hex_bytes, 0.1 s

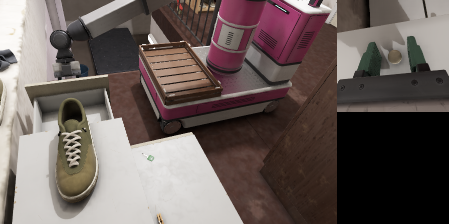R -320 622 715, 18 84 -51, 94 1 35, 46. Camera 729, 8 70 71, 99 -11 0

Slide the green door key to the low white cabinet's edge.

8118187C7800800800819
